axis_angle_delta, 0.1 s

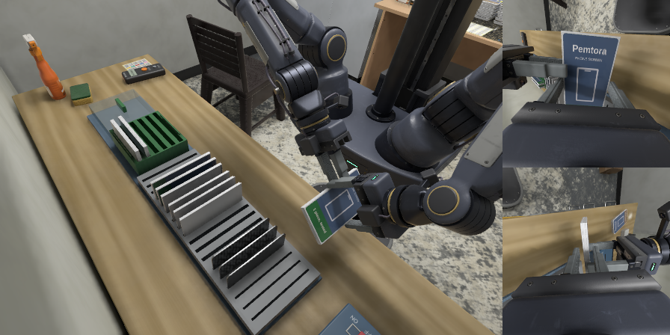R 357 122 971, 1 70 -71, 0 71 70, 24. L 387 162 947, 0 -70 -71, 0 71 -70, 85. Base. Camera 777 316 1449, -45 -52 -73, -77 64 2

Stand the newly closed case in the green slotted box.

right position: 0.0 0.4 -0.3; rotation: 0.56 -0.75 -0.34 0.1
left position: 0.0 0.0 0.0; gripper: 7.7
base: 0.0 0.0 0.0
